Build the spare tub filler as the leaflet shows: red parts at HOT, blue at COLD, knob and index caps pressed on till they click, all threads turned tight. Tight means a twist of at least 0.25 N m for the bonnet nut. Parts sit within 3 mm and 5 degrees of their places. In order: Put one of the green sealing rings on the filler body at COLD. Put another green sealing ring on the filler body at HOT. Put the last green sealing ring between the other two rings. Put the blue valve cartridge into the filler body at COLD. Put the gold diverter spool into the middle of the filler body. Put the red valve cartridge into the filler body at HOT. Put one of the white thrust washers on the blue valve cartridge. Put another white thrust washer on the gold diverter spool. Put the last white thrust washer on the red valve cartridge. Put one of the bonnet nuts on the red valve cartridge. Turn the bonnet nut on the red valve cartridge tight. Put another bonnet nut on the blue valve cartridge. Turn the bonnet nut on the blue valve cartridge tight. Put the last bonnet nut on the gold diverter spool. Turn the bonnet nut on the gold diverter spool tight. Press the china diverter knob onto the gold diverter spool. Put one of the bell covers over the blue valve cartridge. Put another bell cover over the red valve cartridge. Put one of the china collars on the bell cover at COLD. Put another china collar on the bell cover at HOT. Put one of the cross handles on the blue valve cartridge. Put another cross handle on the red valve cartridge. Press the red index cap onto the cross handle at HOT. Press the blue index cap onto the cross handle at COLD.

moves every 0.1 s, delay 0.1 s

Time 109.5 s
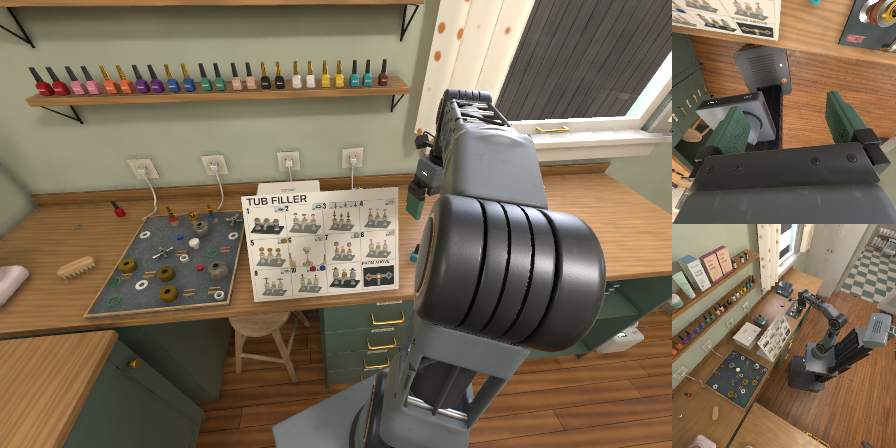C542 R555592362500600500591500540094e531540281 E476542

hold
E508503
E529509
E560519
E593530
E622539
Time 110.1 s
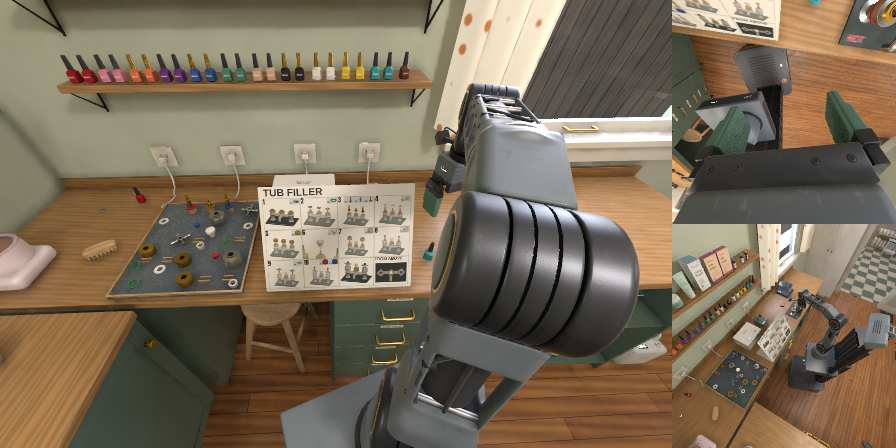C544 R568591357500600500595500531094e536539278 E482544

E642546
E653549
E652549
E640545
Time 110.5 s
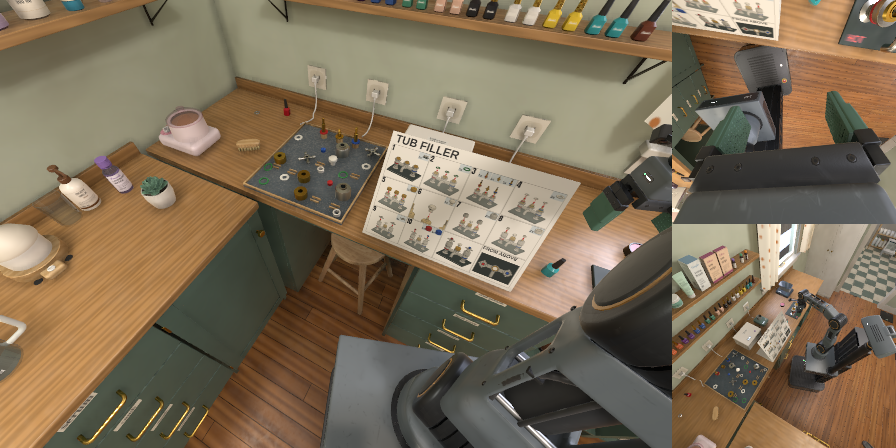C555 R626587304499600500597500476094e557535255 E514554

E618538
E587528
E552517
hold
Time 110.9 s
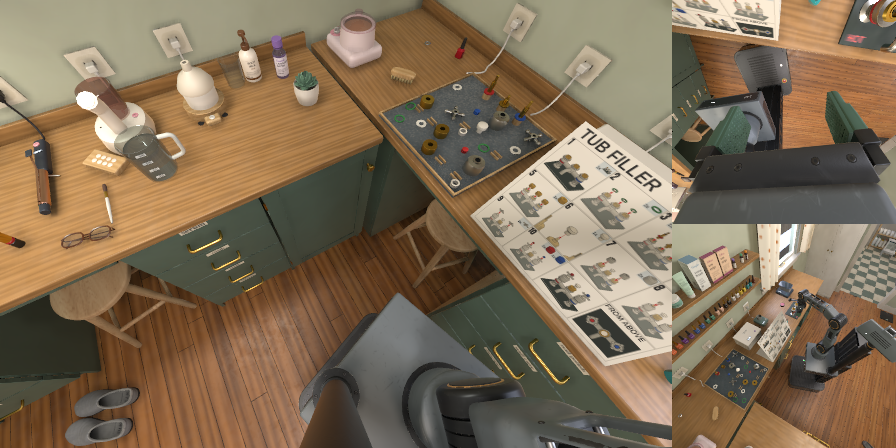C564 R646585238500600500573500432094e562533228 E543564

hold
hold
hold
hold
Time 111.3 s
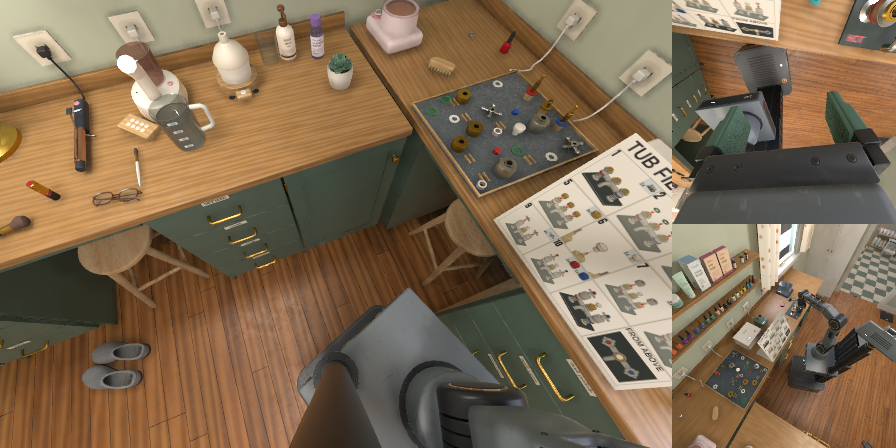C566 R646584220500600500564500423094e561532222 E550566

hold
E499500
E490499
E472498
E449495
E423493
E399490
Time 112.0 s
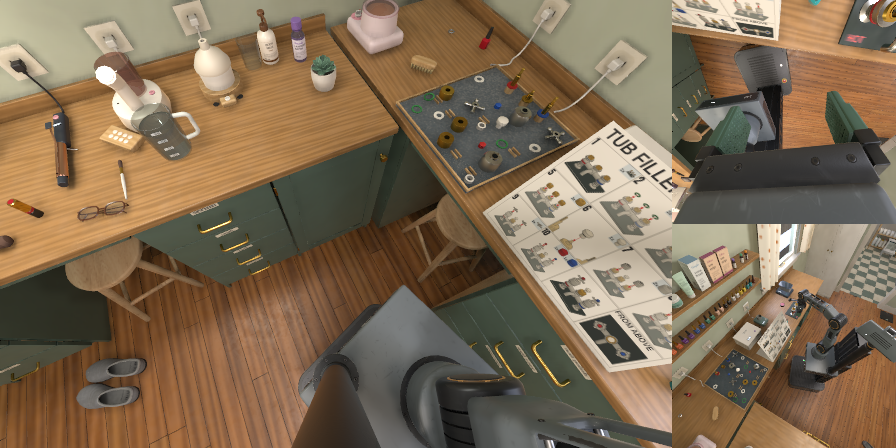C566 R646584233500600500571500429094e562532227 E545566

E376488
E357486
E341485
E330484
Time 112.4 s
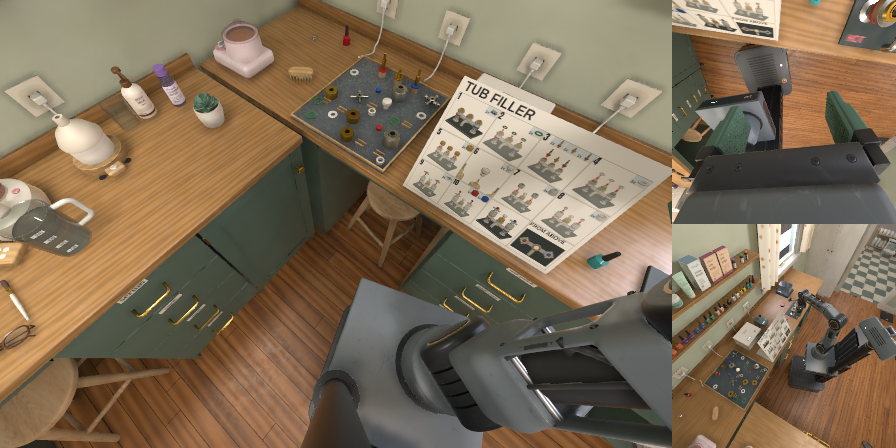C563 R630585300499600500596500470094e558533255 E517563

E322483
E319482
E320482
E325483
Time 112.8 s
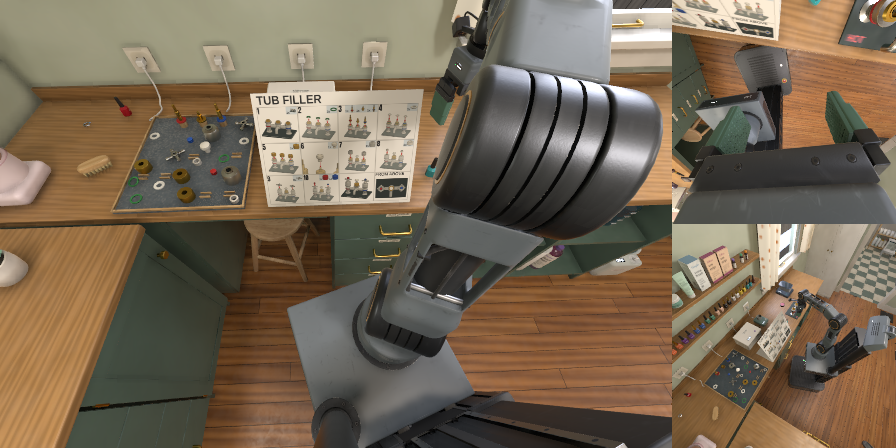C559 R551586367500600500590500543094e529534286 E474559

E336484
E350486
E368487
E389489
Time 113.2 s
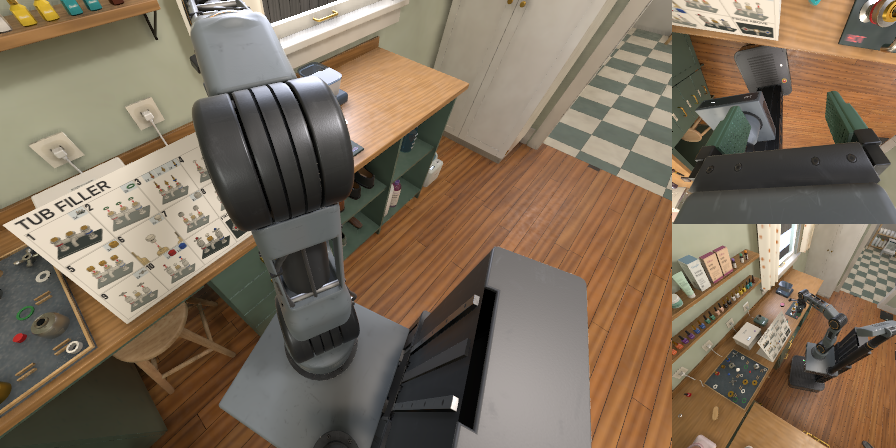C555 R460587368500600499546500589094e492535290 E437555

E413492
E439494
hold
hold
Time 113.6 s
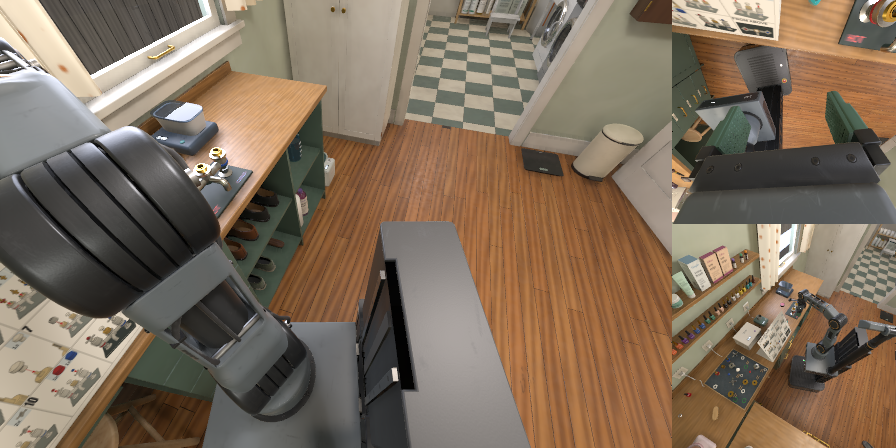C553 R399588330500600500497500600094e465536277 E408552

hold
hold
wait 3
R500499500
R500494500e500494500
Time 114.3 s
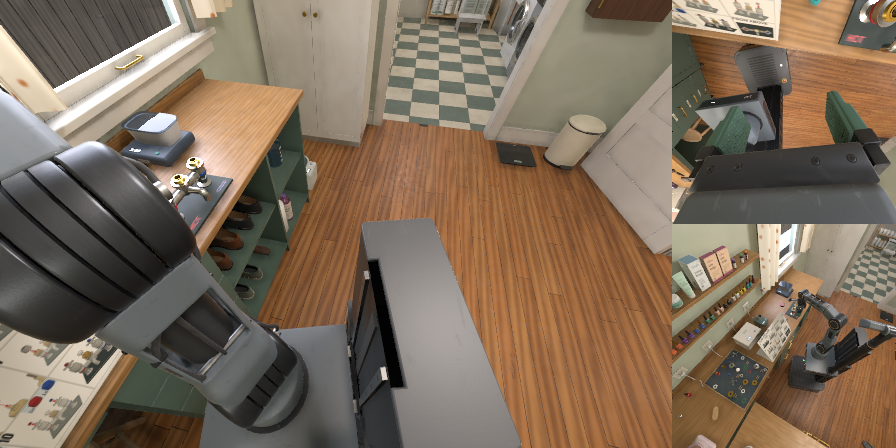C552 R394588324500600500492500600094e463536275 E405552

R500487500e500486500
R500479500e500480500
R500474500e500479500
R500474500e500479500
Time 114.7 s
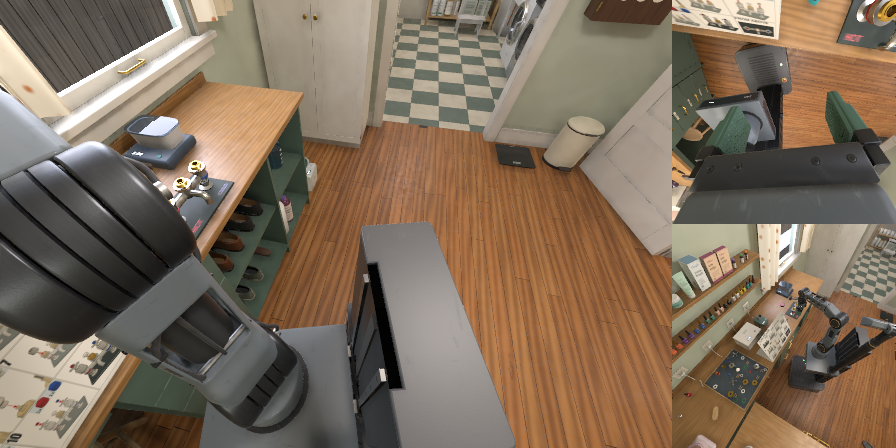C552 R394588324500600500492500600094e463535275 E405552

R500478500e500479500
R500480500e500479500
R500484500e500479500
R500491500e500485500
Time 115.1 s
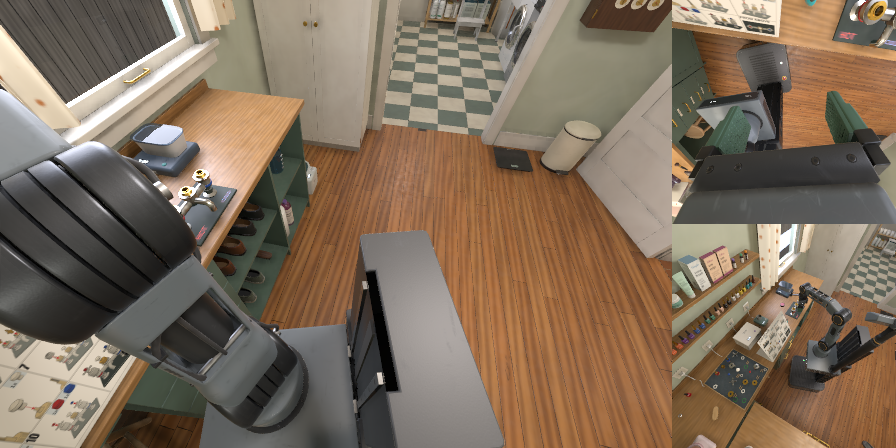C552 R394587324500600500492500600094e463536275 E405552

hold
hold
R500500500
hold
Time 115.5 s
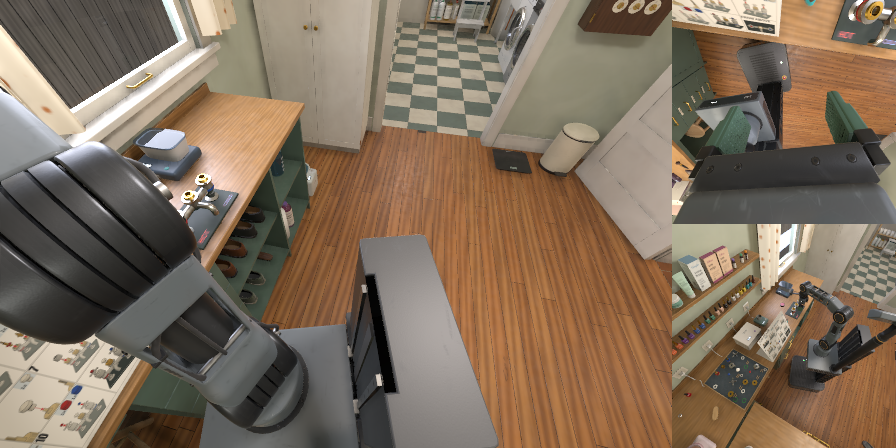C552 R394588324500600500492501600094e463536275 E405552

hold
B500500505
B500500516
B500500531
R499500499 B500500545
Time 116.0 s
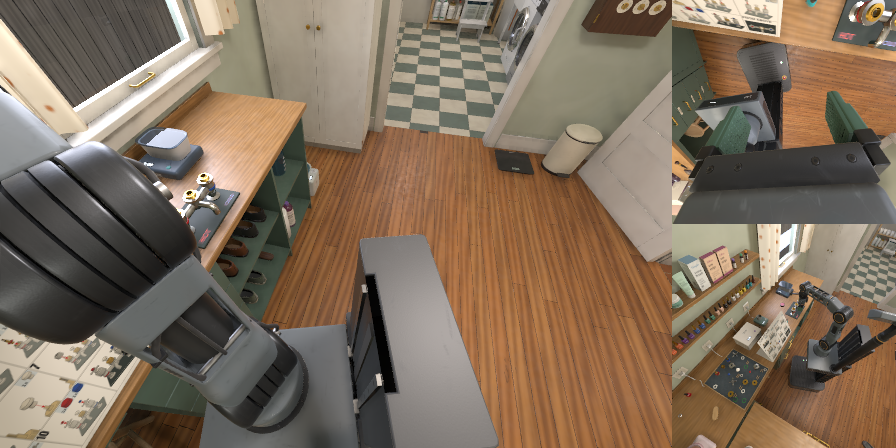C552 R394588324500600500492501600094e463536274 E405552

B500500556
B500500564
B500500570
B500500575
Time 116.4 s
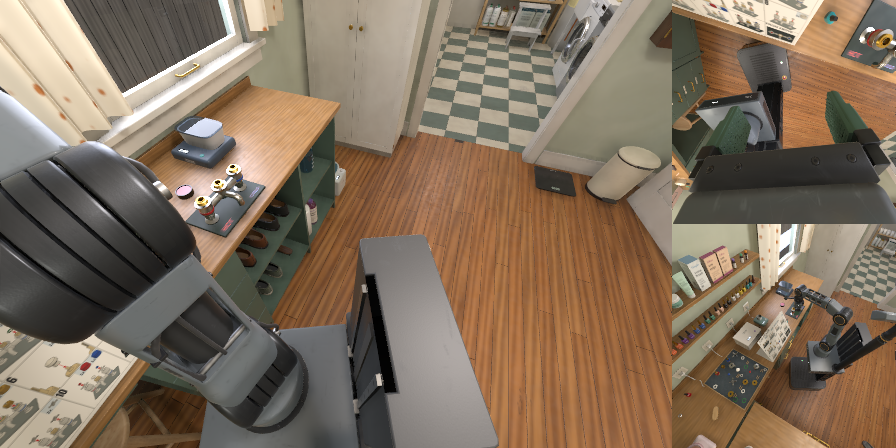C552 R394588324500600499492501600094e463536275 E405552

R500500499 B500500577
B500500576
B500500572
B500500566
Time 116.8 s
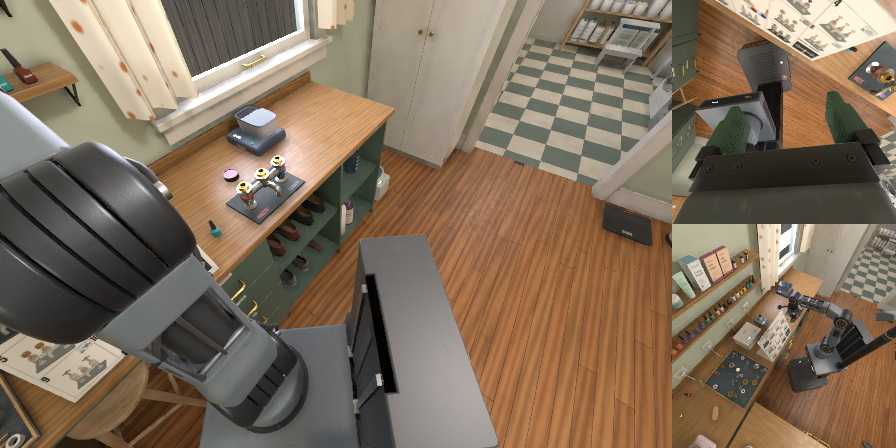C552 R394588324500600500492500600094e463536275 E405552

B500500557
B500500546
R500499501 B500500533
B500500520
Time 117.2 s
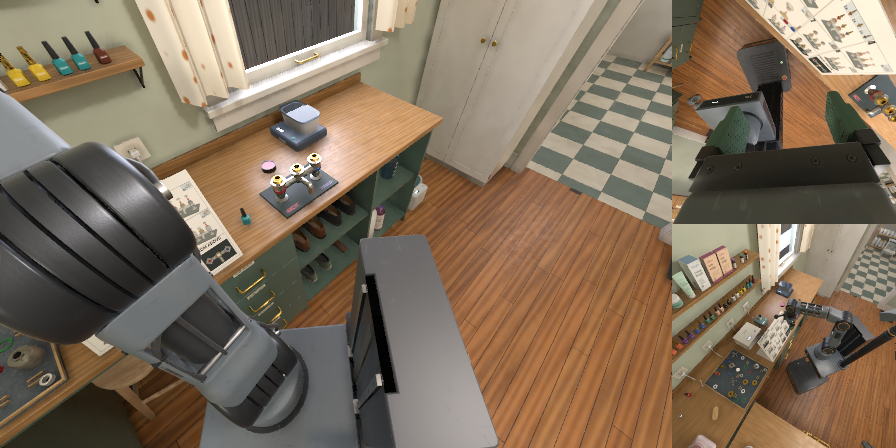C552 R394588324500600500492500600094e463536275 E405552

R501500501 B501500508
B507500506
B517500513
B529501523
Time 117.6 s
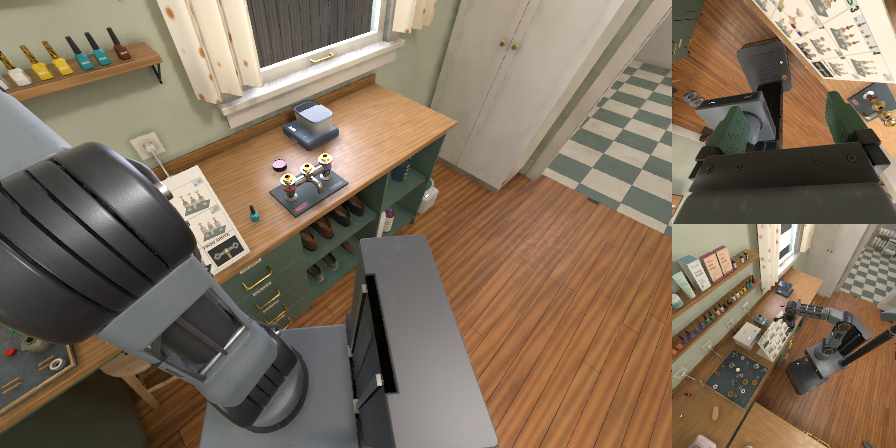C552 R394588324500600500492500600094e462536274 E405552

B539501532
B548502538
R499500500 B556502545
B561503550
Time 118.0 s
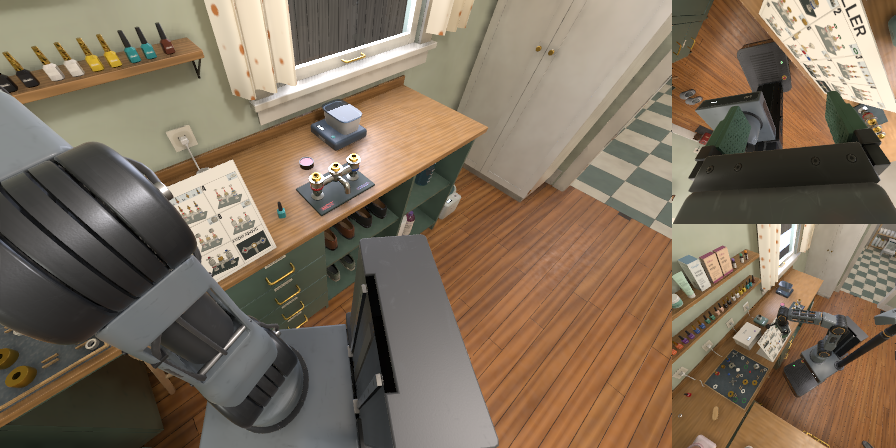C552 R394588324500600499492501600094e460536274 E405552

B565503552
R500500499 B568503554
B568503553
B566503554
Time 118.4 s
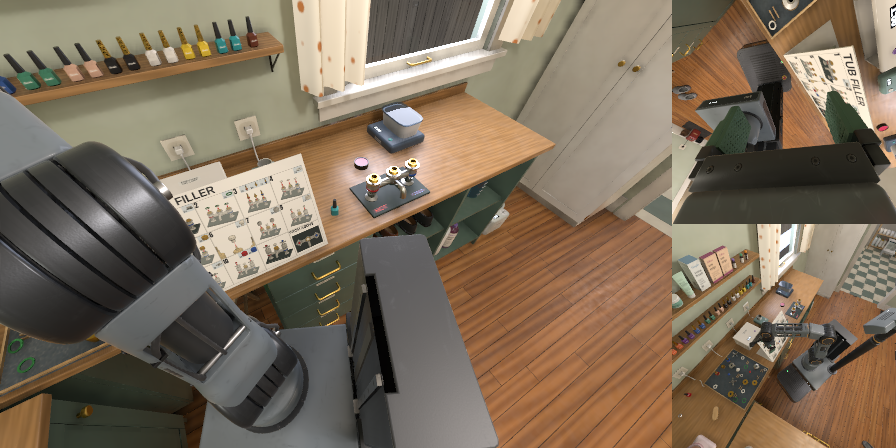C552 R394588324500600499492501600094e463536274 E405552

B562503551
B557503545
B550502539
B541502531
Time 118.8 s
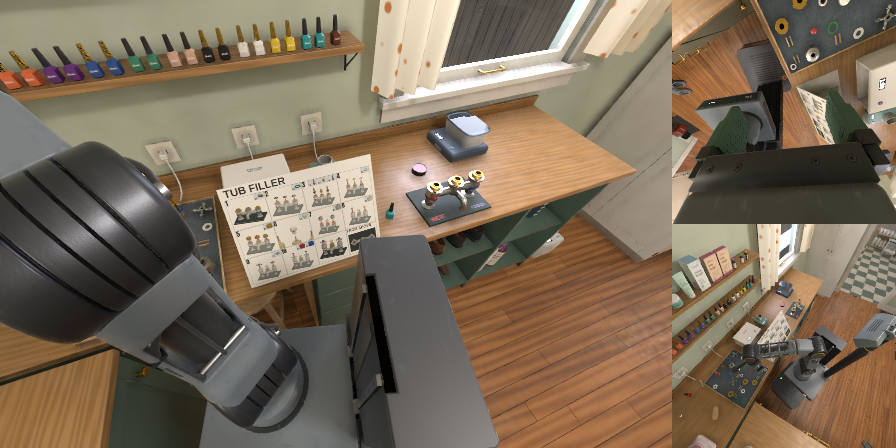C552 R394588324500600500492500600094e463536275 E405552

R502499500 B530501524
B519501515
R502499501 B509501505
hold
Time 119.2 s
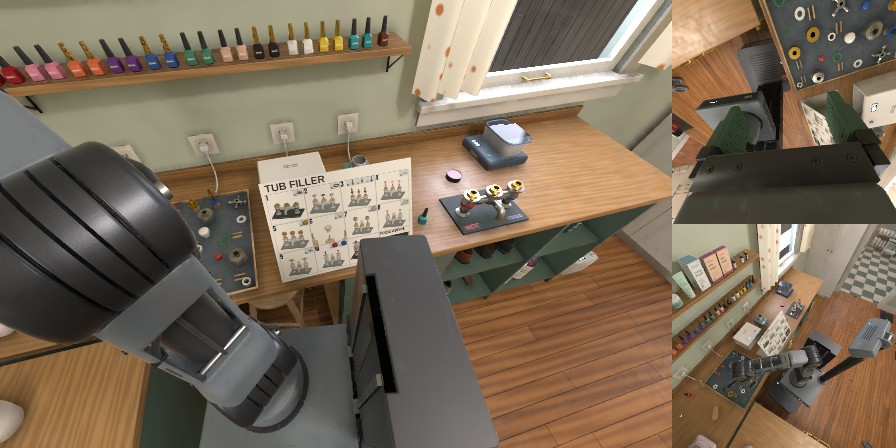C552 R394588324500600500492500600094e463536275 E405552

hold
R501500500
hold
hold
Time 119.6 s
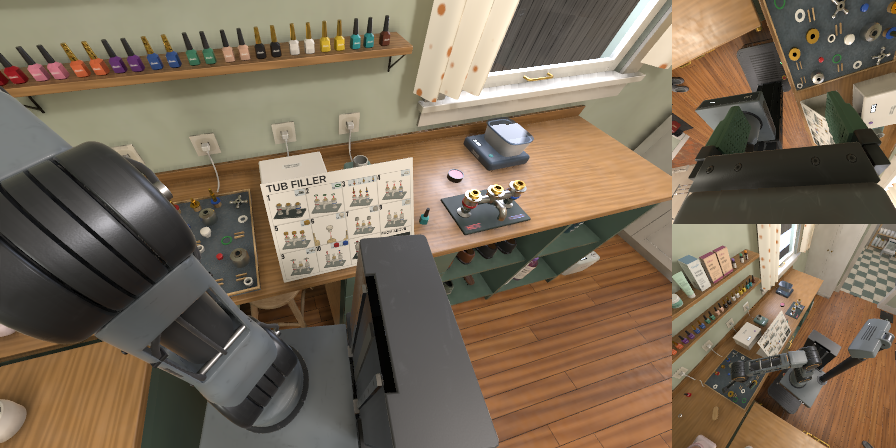C552 R394588324500600500492500600094e463536275 E405552

R496508500500504500460 B500500500
R491517500500510500460
R484528500500516500460
R480536499500520500500
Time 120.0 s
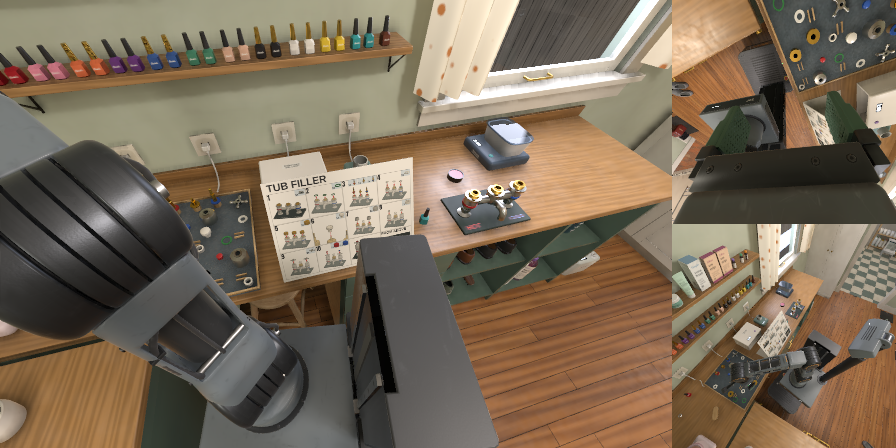C552 R393592324500600500499500600094e461536275 E405552

R478542499500523500463
R477544500500524500500
R477544500500525500500
R477544499500525500500
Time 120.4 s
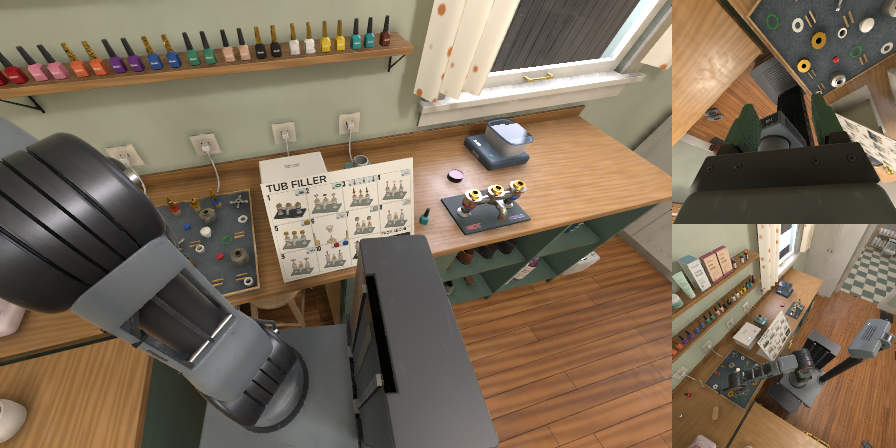C552 R384609324501600499531500595058e453538280 E405552

R477546499501524501500
R478549500501523501500
R481553500500519501500
R486556500500514500500
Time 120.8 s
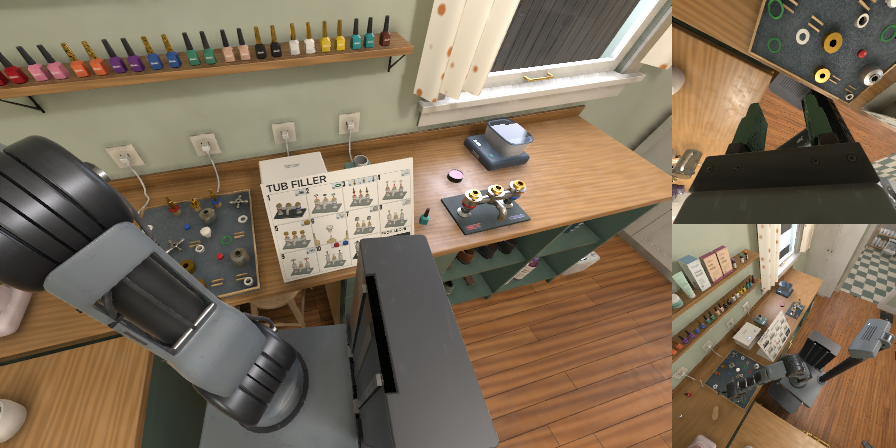C552 R374629324501600500563499578048e441543286 E405552

R491556500500510500500
R493554500500507501500
R495552500500504501500
R497550500500503501500
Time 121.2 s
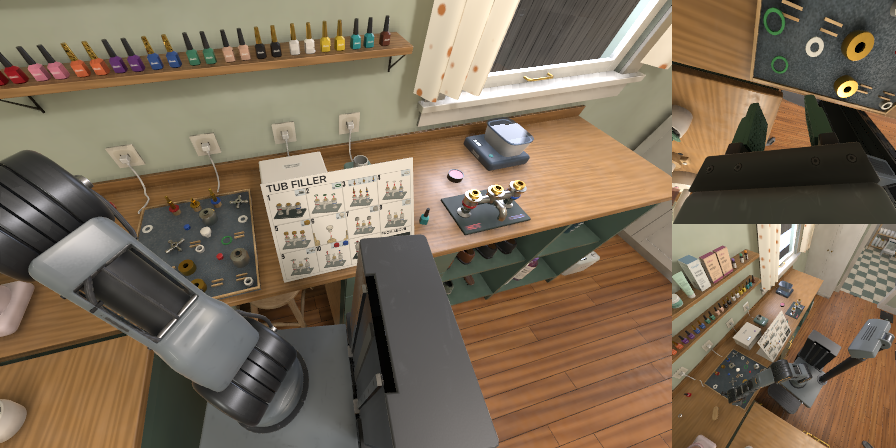C552 R369652324501600499575499566048e428551292 E405552

R499546500
R499540500500501500500
R499529500
R500519500
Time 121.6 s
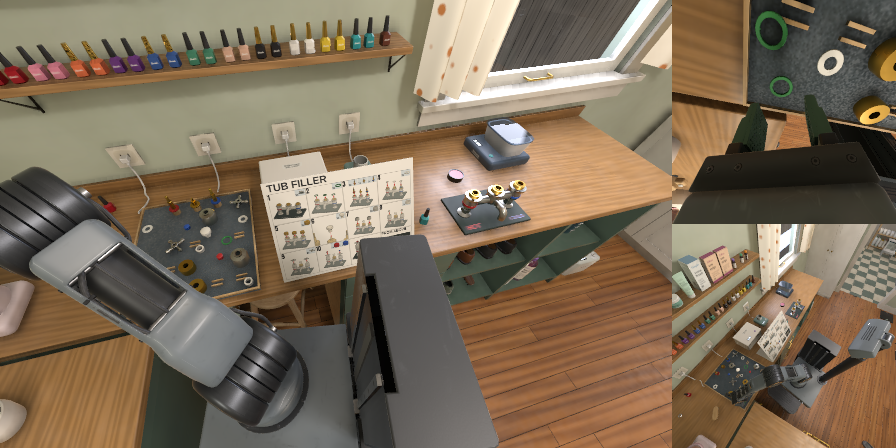C552 R369672324501600499577500564048e419560296 E405552

R500508500
R500502500
hold
hold
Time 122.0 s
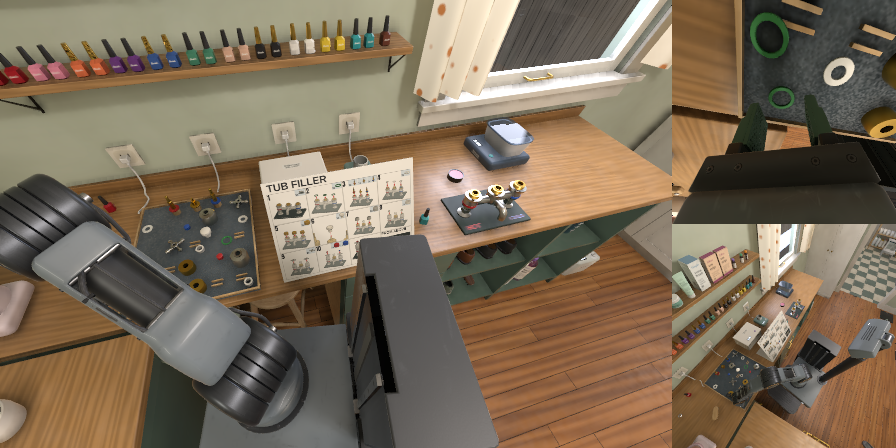C552 R369677324501600499577500564048e417563297 E405552

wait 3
R499508500
R498516500
R498518500
R499514500
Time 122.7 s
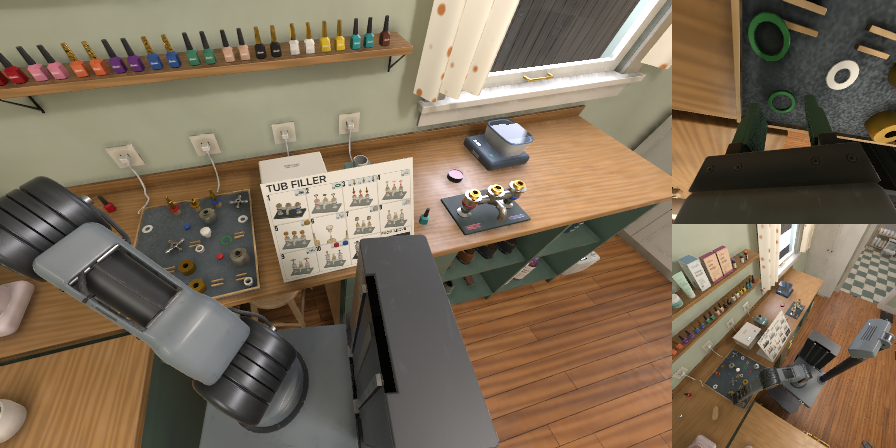C552 R368680324501600499577500564048e415565298 E405552

R500508499
hold
hold
R500501500500500500468
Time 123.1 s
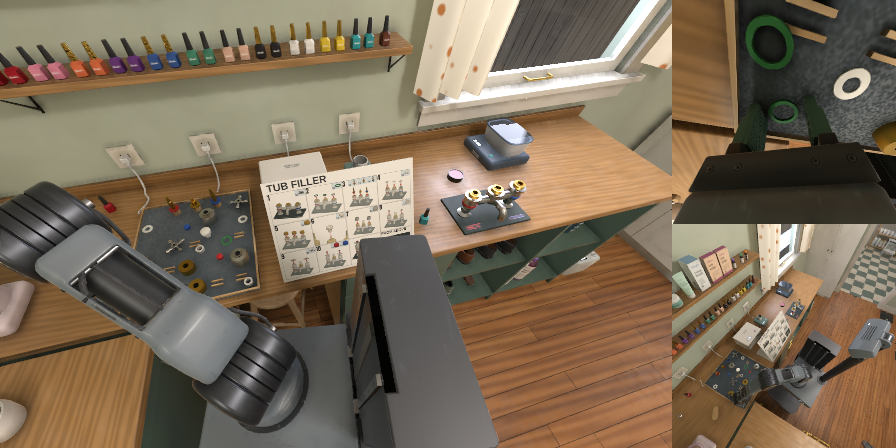C552 R368684324500600500577500564048e414567299 E405552

hold
hold
hold
hold
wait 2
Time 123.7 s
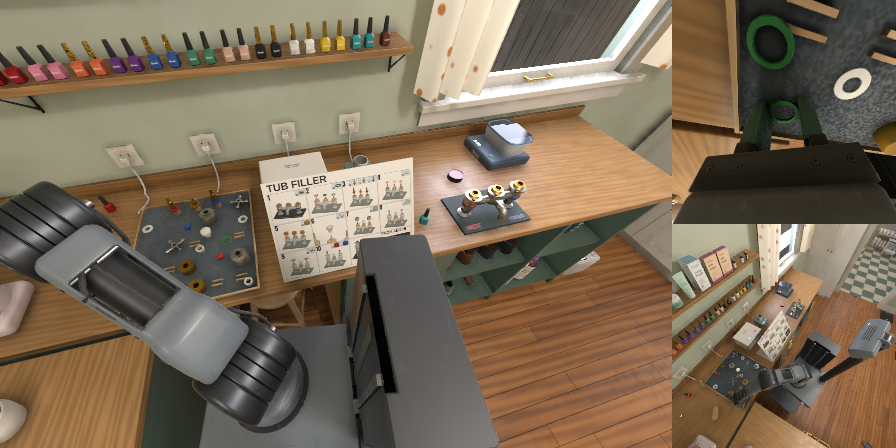C552 R368684323500600500577500564031e414567299 E405552

hold
R500501500500500500497
hold
hold
R501494500
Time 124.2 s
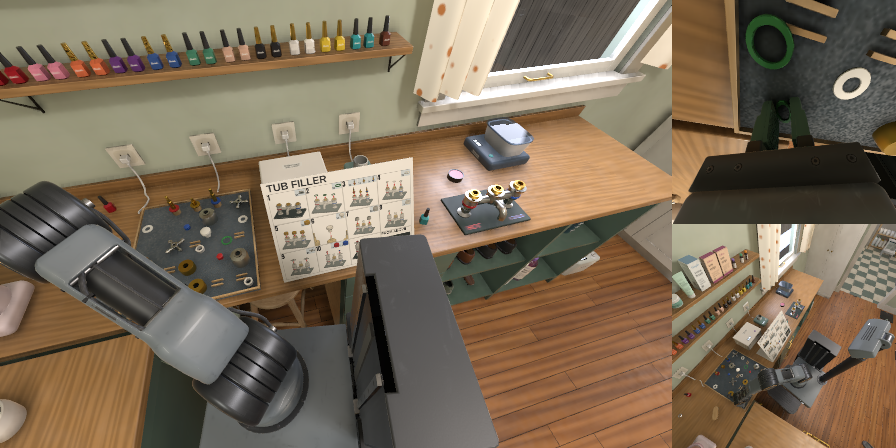C552 R368684324500600500577500564018e414567299 E405552

R506487500
R518479501500502500500
R531475502500503500500
R541471502500504500500
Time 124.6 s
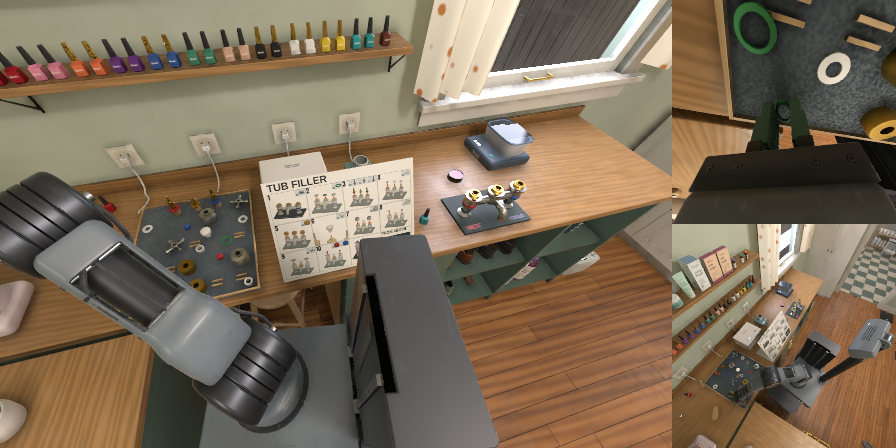C552 R373678324500600500578500562018e418563298 E405552

R545468502500504500500
R546468501500505499500
R543470501500504499500
R536475501500503499500
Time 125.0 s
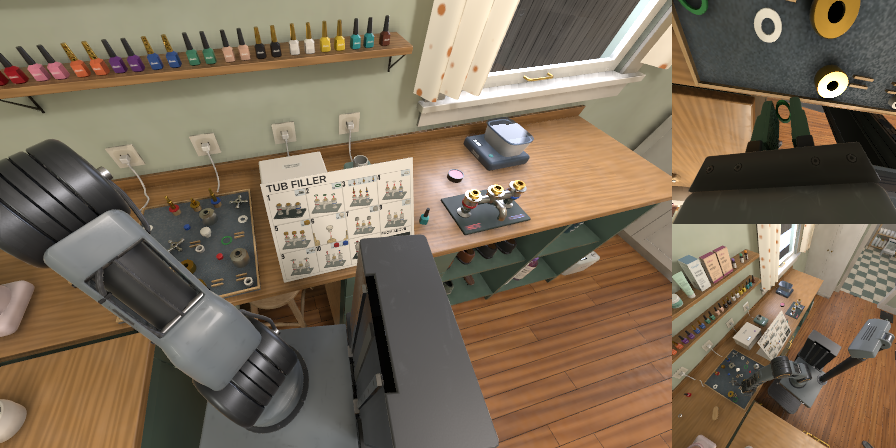C552 R392664324500600500582500557018e433549294 E405552

R529479501500503499500
R521486501
R513491501500501500500
R506496501
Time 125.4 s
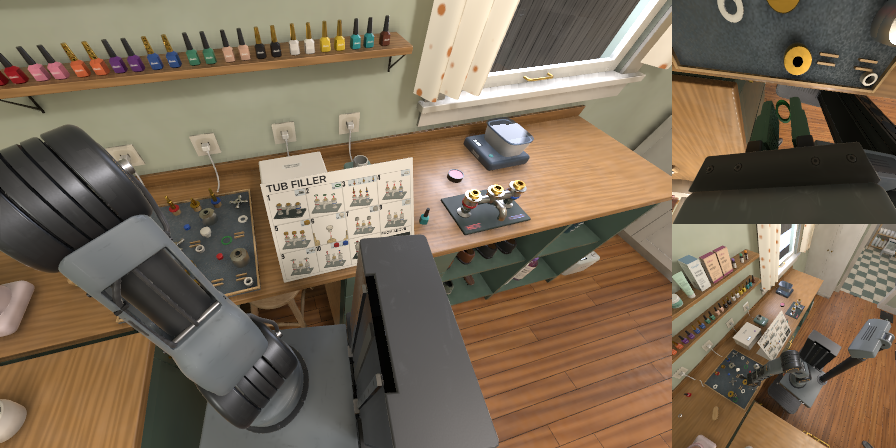C552 R403657324500600500584500554018e445542290 E405552

hold
R500500500
hold
hold
B496500500
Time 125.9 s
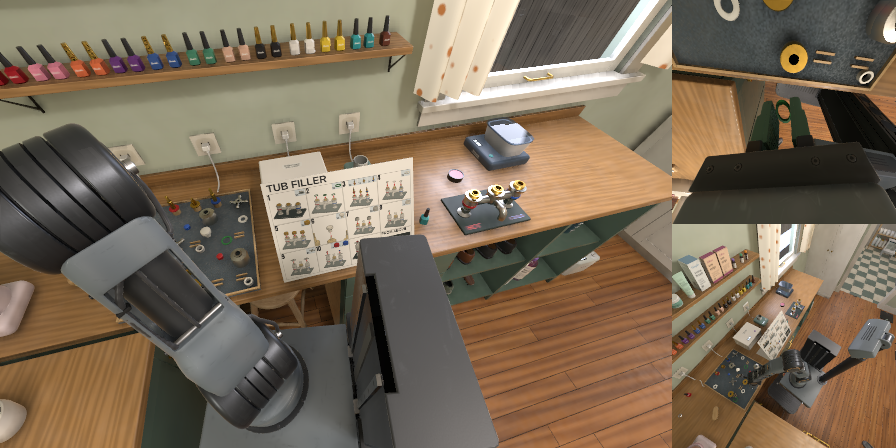C552 R404656324500600500584500554018e446542289 E405552

B488500500
B479500501
B471500502
B463500502
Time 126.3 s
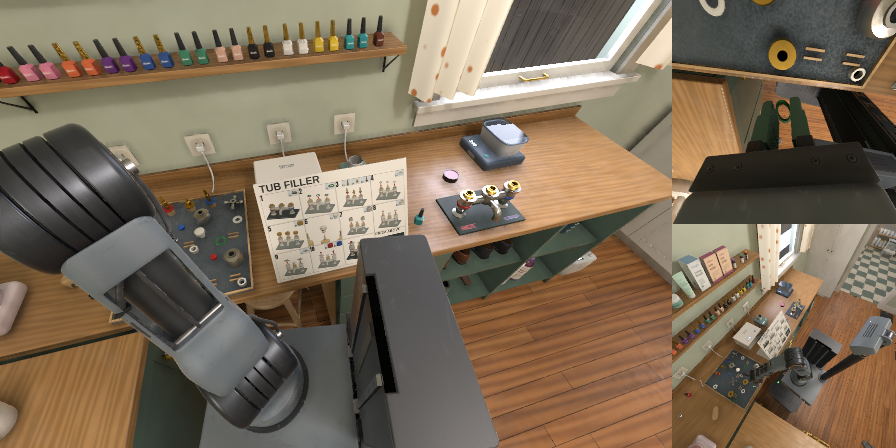C552 R404656324500600500584500554018e445542289 E405552

B456500502
B449500502
B443500502
B438500502
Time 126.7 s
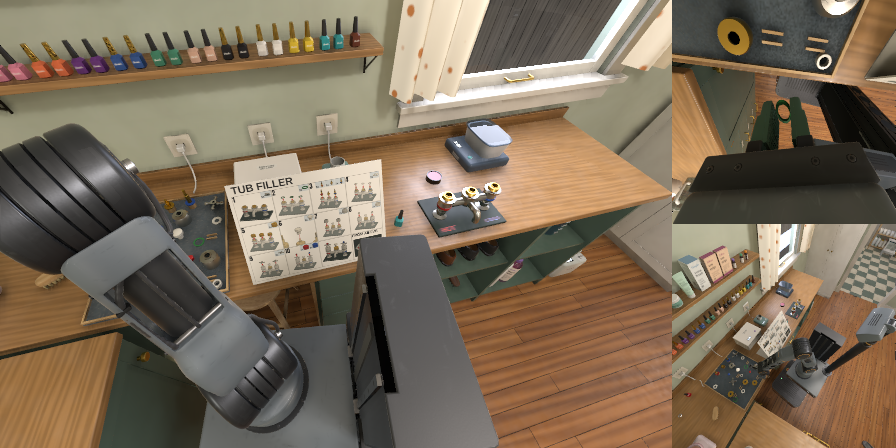C552 R404656325500600500584500554018e444542289 E405552

B434500502
B431500502
B429500502
B428500503
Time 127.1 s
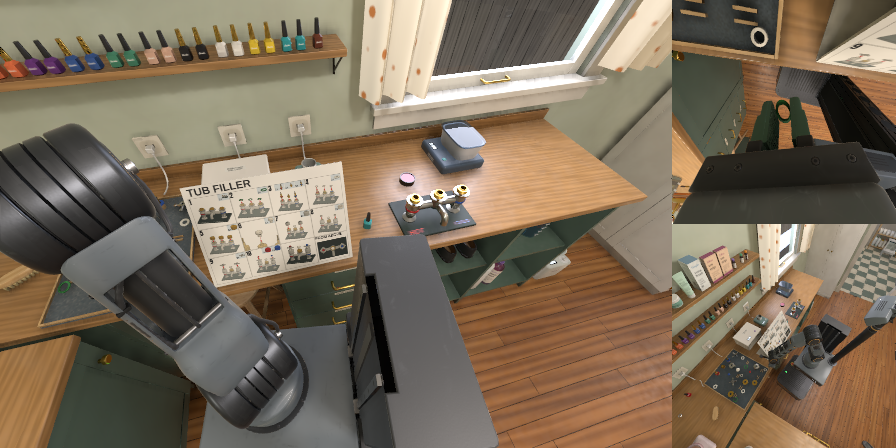C552 R404656324500600500584500554018e443542289 E405552

B428499503
B430499502
B433500500
B435500499
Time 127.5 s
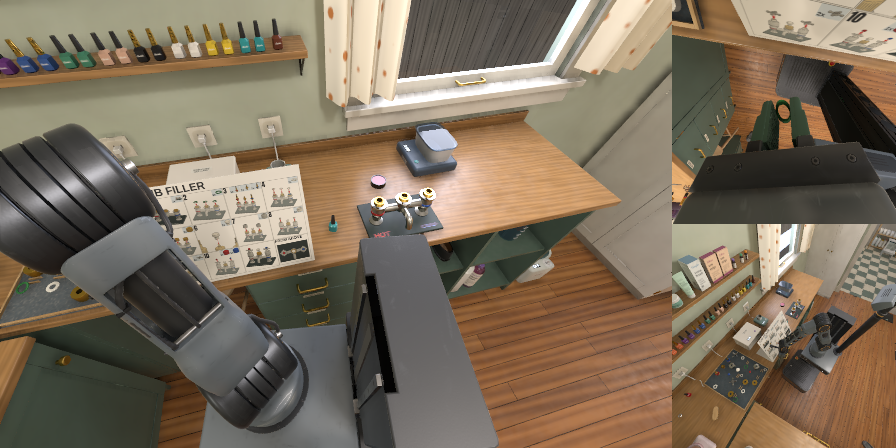C552 R404656324500600500584500554018e443542289 E405552

B439500501
B445500502
B452500501
B458500501
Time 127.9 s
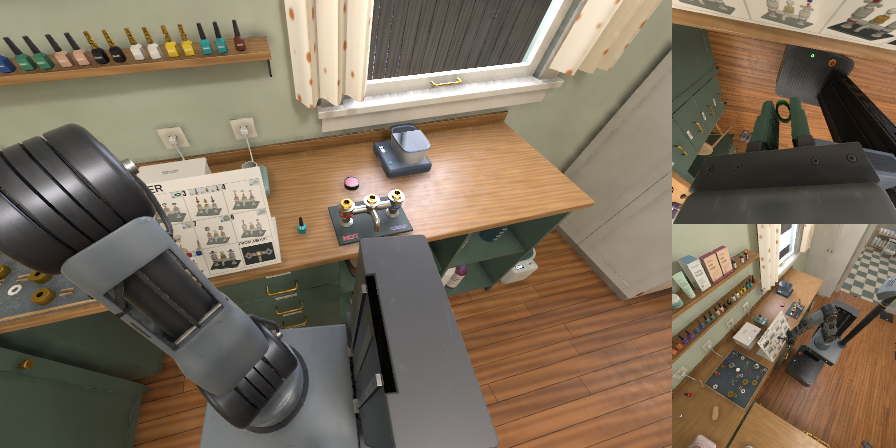C552 R404656324500600500584500554018e446542289 E405552

B465500501
B474500501
B482500500
B491500500
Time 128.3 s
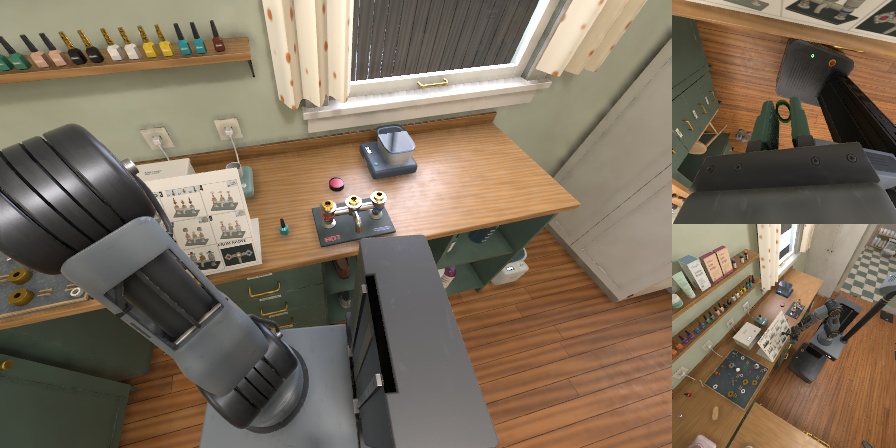C552 R404656324500600500584500554018e445542289 E405552

hold
hold
R508500505
R520499511500501500500
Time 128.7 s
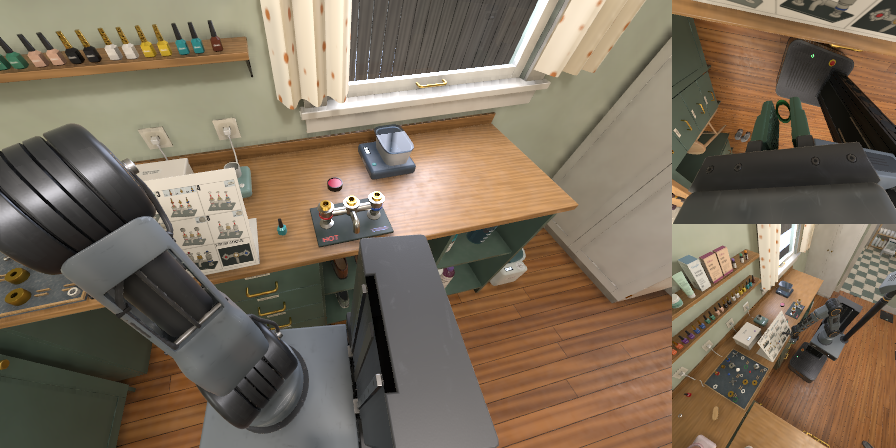C552 R404656324500600500584500554018e447542289 E405552

R533498519500503500500
R543497525500503500500
R551496531500503500500
R555497532500504500500
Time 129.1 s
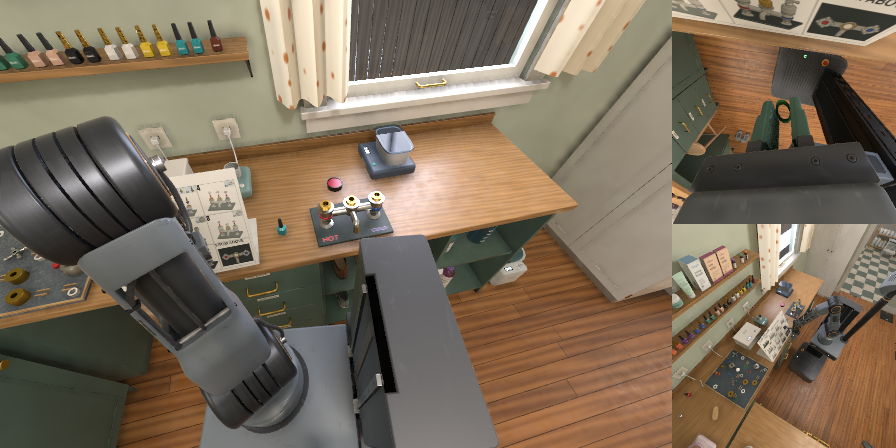C552 R419655333499600499586501551018e452540290 E405552

R556497533500504499500
R557496534500504499500
R557496534501504499500
R557496534501504499500
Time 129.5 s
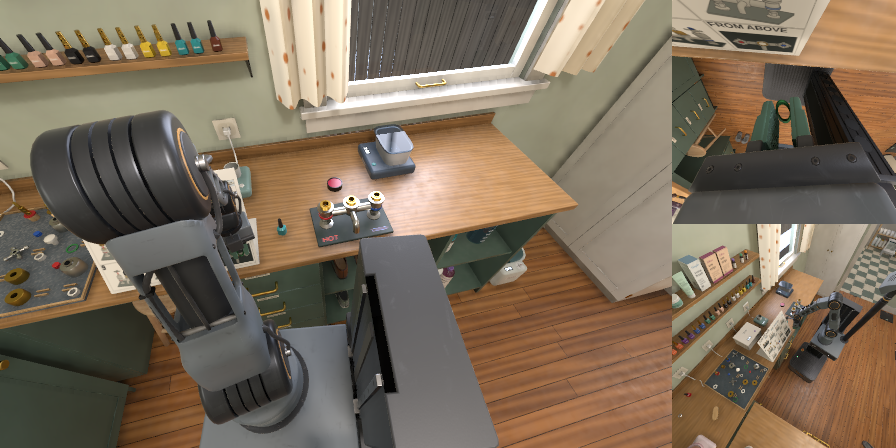C552 R443653347499600499589501546018e460540293 E405552

R556495533500504499500
R557495534500505499500
R557495534500505499500
R556495534500505499500
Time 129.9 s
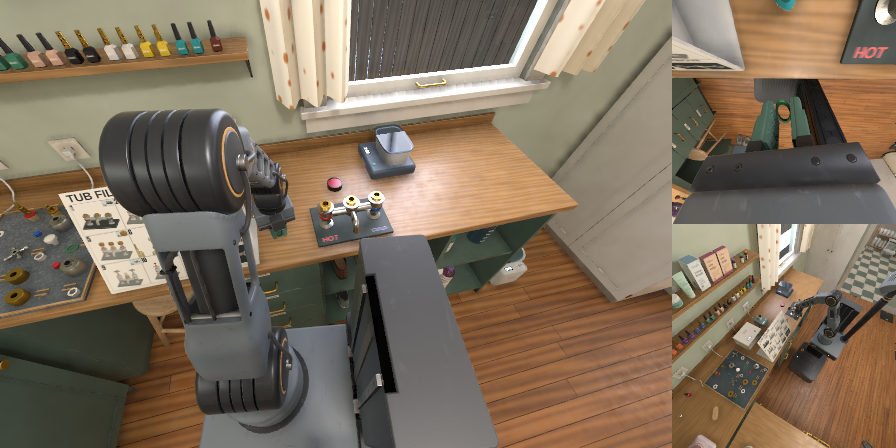C552 R467651361499600499592501540018e468542300 E405552

R556495534500505499500
R557495534500505499500
R557495535500505499500
R557496535501505499500
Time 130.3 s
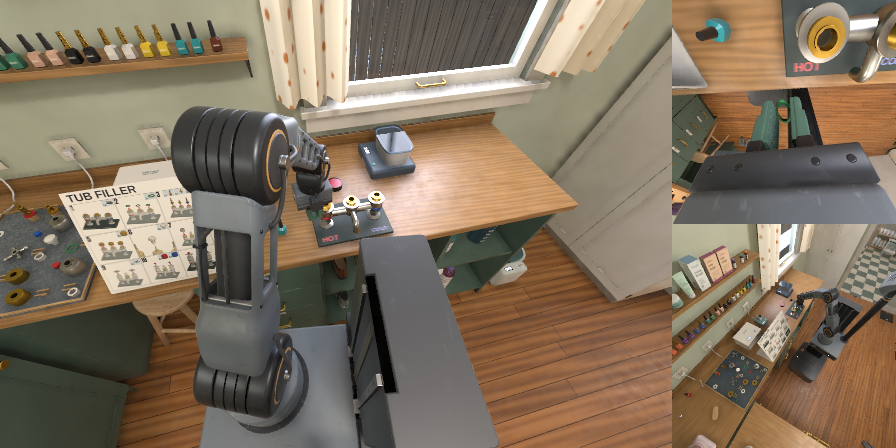C552 R491649376499600499594501533018e476547309 E405552

R556499534501505499500
R557502533500505499500
R556506532500504499500
R554510530500503500500
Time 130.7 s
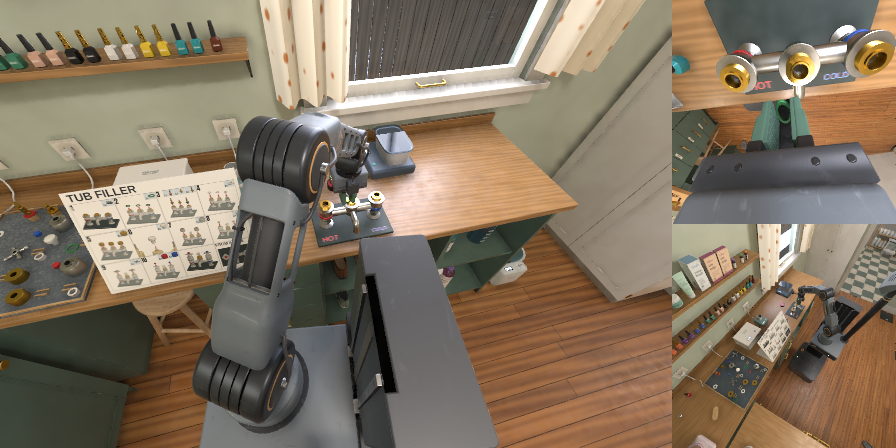C552 R515649390499600499597501526018e487556319 E405552

R547511526500502500500
R538510521501502499500
R526508515
R517506509
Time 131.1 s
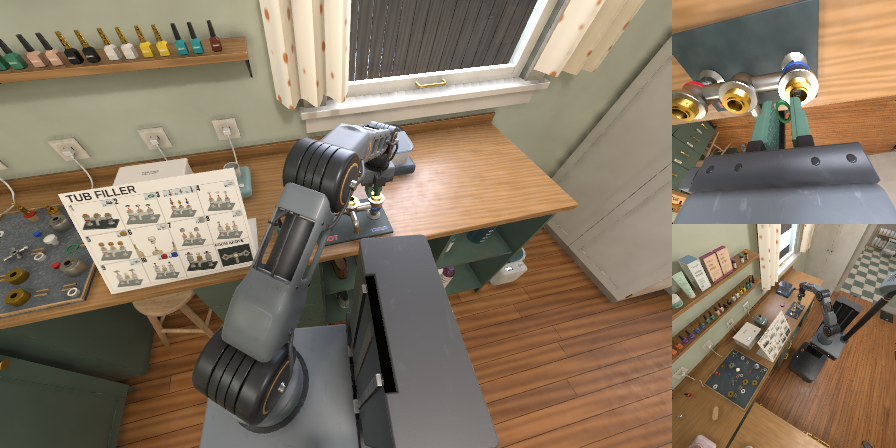C552 R534654399499600499597501523018e498571329 E405552

R508503505
hold
hold
hold
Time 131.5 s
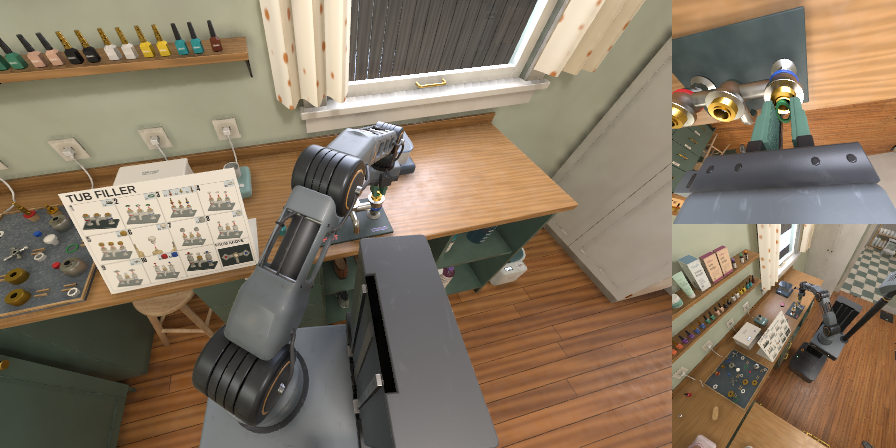C552 R537655401500600500597501523018e500575331 E405552

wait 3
R500504501
R500507501500501501500
R500508501
R500506500
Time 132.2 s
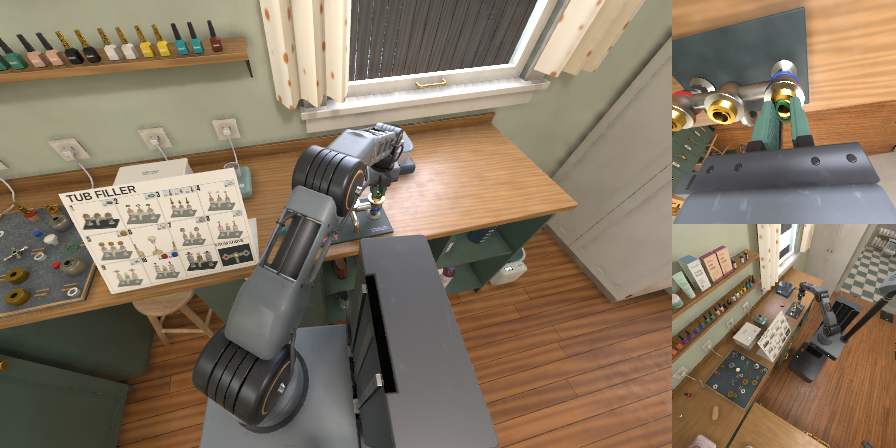C552 R537656401499600500598501522018e501576331 E405552

hold
hold
hold
R500500500499500500528
hold
